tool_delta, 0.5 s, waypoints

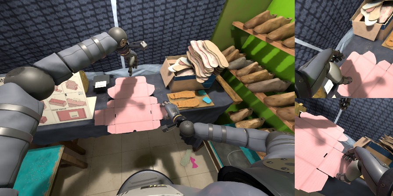R 100 602 392, -28 86 43, -18 -49 86, 56, tips 15 11 124, 21 82 125, 4 82 125, -12 83 122, -27 85 109. L -84 384 537, -2 99 -11, -22 -11 -97, 70, tips 15 -4 124, 21 -89 125, 4 -89 125, -12 -90 122, -28 -92 108. Base. Head -10 50. Camera 1375, 0 76 64, 100 0 0

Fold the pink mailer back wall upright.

R499498504488499497498t499502501i500500500m500500500r500500500 L502456557500500500501t500500500i500500500m500500500r500500500l500501500 B500500500
